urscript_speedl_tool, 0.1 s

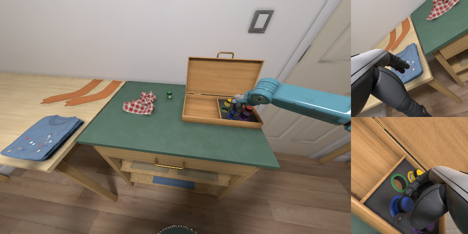R 303 412 448, 1 100 0, 14 0 99, 43, tips 15 18 124, 21 75 126, 4 76 125. L -495 268 62, 0 100 0, 12 0 -99, 96, tips 15 12 123, 21 -106 124, 4 -106 125. Base. Head -7 45. Camera 468, 0 70 71, 100 0 0

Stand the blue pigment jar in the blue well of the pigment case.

speedl(in_tool([0.000, 0.000, 0.000, 0.00, 0.00, 0.00]), a=5) # right
rq_move(139) # right
set_thumb([0.000, 0.000, 0.000]) # right
set_index([0.000, 0.000, 0.000]) # right
set_middle([0.000, 0.000, 0.000]) # right
speedl(in_tool([0.000, 0.000, 0.000, 0.00, 0.00, 0.00]), a=5) # left
rq_move(0) # left
set_thumb([0.000, 0.000, 0.000]) # left
set_index([0.000, 0.000, 0.000]) # left
set_middle([0.000, 0.000, 0.000]) # left
set_base([0.000, 0.000, 0.00])
set_head([0.00, 0.00])
